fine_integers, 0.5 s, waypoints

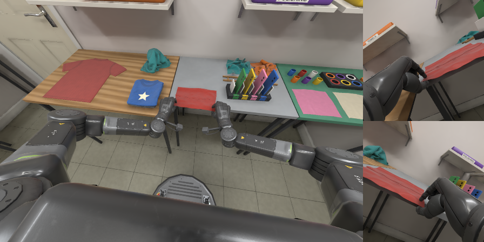R 548 -105 10, 70 20 -69, 70 0 71, 12, tips 15 19 125, 17 50 125, 7 43 75, -10 41 66, -21 39 59. L 548 115 10, 70 -17 -70, -71 0 -71, 1, tips 15 -34 124, 16 -57 125, 7 -44 74, -10 -40 66, -21 -39 60. Base. Head 8 54. Camera 97 10 556, 53 8 -85, 14 -99 -1
54813,-10536,1024,17377,18855,9426,1218,1474,1939,12457,1691,4964,12507,651,4349,7453,-981,4052,6602,-2112,3895,5943,54762,11535,977,-17413,18738,-9071,105,1526,-3429,12425,1632,-5715,12547,650,-4354,7382,-966,-4028,6572,-2141,-3905,5966,0,0,0,1389,9429

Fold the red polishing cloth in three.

54639,-10555,993,17375,18854,9427,0,1525,3220,12427,1695,4726,12489,567,4350,7390,-981,3952,6602,-2112,3895,6043,54619,11515,935,-17414,18737,-9068,0,1517,-4255,12451,1718,-4758,12455,669,-4370,7303,-970,-4031,6527,-2139,-3923,5968,5,0,0,1388,9419
